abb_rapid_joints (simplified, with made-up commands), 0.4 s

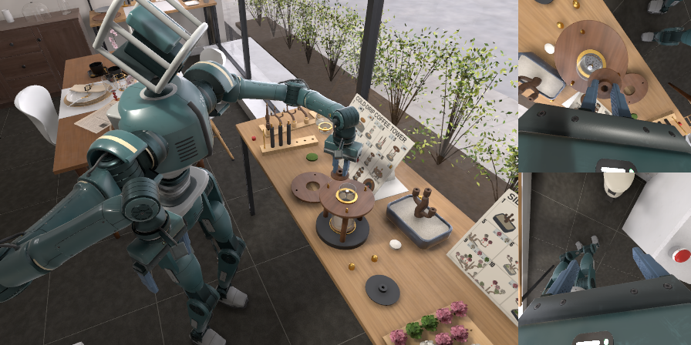R joints 99 95 -73 133 -72 109 48, 268 -369 431, 0 0 -100, -12 -99 0, 97. L joints 66 41 -63 91 -108 101 -57, 505 231 281, 0 0 -100, -98 19 0, 23. Torso joints 493. Base. Camera 650 -659 1053, -34 67 -66, 91 40 -7
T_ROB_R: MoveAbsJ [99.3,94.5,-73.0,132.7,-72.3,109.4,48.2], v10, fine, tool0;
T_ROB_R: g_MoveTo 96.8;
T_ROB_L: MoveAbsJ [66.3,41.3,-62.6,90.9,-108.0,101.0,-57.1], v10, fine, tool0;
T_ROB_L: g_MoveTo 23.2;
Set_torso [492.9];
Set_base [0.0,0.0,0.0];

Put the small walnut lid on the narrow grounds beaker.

T_ROB_L: MoveAbsJ [66.8,36.1,-64.5,81.7,-110.6,97.9,-60.8], v100, fine, tool0;
T_ROB_L: g_MoveTo 13.4;
Set_base [0.0,0.1,0.0];
